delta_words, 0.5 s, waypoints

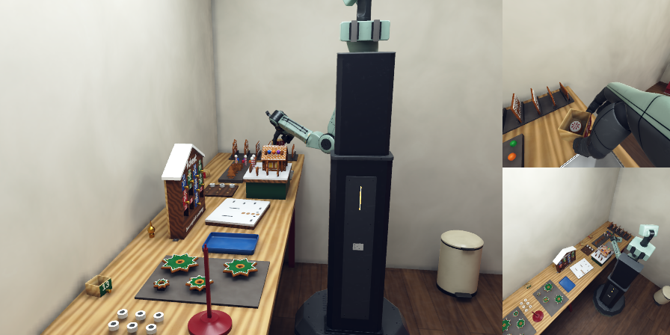R 158 571 2527, -31 80 51, 86 1 51, 33, tips 20 21 149, 20 92 150, 8 54 76, -14 52 67. Base. Camera 1611, -1 28 96, 100 2 0

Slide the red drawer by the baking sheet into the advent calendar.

R left 96 up 38 near 154 ccw 20 close 15t501520497i502481497m500500500r500500500 B500500500
